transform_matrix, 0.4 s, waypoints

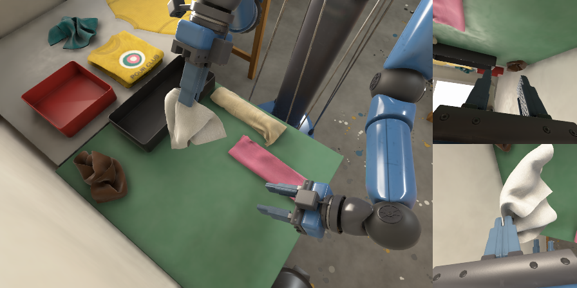R 563 -52 1143, 60 8 -80, -80 6 -59, 3. L 571 163 964, 17 -80 -58, 98 20 1, 43. Base. Camera 763 158 1503, -38 -28 -88, -60 80 1
right matrix: 0.000 -0.804 0.595 0.563 -0.995 0.058 0.077 -0.052 -0.096 -0.592 -0.800 1.143; gripper: 0.003
left matrix: -0.111 0.980 0.167 0.571 0.565 0.201 -0.801 0.163 -0.818 0.006 -0.575 0.964; gripper: 0.043
base: 0.000 0.000 0.000

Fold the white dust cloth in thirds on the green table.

right matrix: -0.001 -0.806 0.592 0.551 -0.996 0.056 0.073 -0.048 -0.092 -0.589 -0.803 1.151; gripper: 0.005
left matrix: -0.011 0.990 0.140 0.556 0.500 0.127 -0.856 0.164 -0.866 0.061 -0.497 0.957
